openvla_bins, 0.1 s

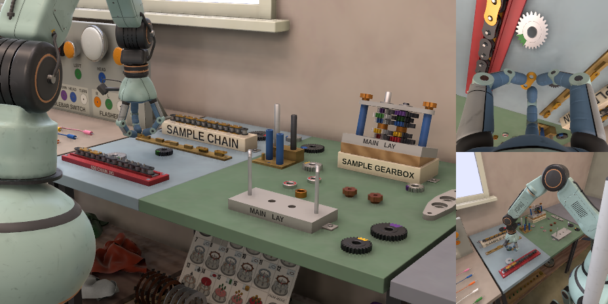R -219 -41 1640, 1 96 29, 66 -23 72, 17, tips 0 -18 133, 14 8 132, -13 8 132. Base. Camera 480, -1 -96 -28

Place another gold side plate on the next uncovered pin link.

113 131 117 128 128 128 5 128 128 128 128 128 128 128 128 128 128 128 128
